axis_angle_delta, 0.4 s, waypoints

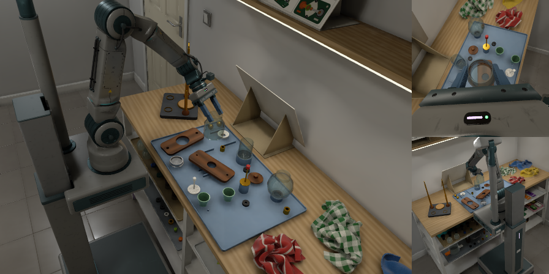R 474 -91 279, 27 -62 -74, -92 -40 0, 56. Base. Camera -140 -964 1024, 43 65 -63, 86 -51 7

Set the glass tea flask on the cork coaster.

position: -1.0 14.6 0.3; rotation: 0.00 0.00 1.00 6.6; gripper: 5.0
base: 0.0 0.0 0.0
